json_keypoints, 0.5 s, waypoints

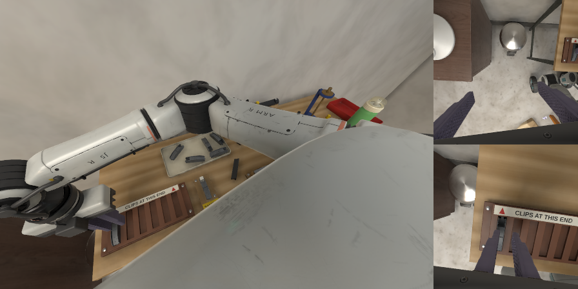R 359 150 857, -1 0 -100, -20 -98 0, 25. L 322 494 1125, 0 0 -100, 0 -100 0, 128. Base. Head -35 52. Camera 131 -43 1312, 50 -35 -79, -57 -82 0
{"right": {"points": [359.5, 150.0, 976.8, 363.2, 172.2, 856.8, 354.4, 128.3, 856.8]}, "left": {"points": [322.4, 493.9, 1245.0, 322.4, 419.8, 1125.0, 322.3, 567.8, 1124.9]}, "base": [0.0, 0.0, 0.000], "head": [-0.610, 0.909]}

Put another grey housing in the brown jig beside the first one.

{"right": {"points": [416.0, -39.6, 979.9, 419.0, -17.0, 860.0, 412.0, -61.3, 859.8]}, "left": {"points": [322.5, 493.4, 1245.1, 322.5, 419.4, 1125.1, 322.5, 567.4, 1125.1]}, "base": [-0.1, 0.0, 0.000]}
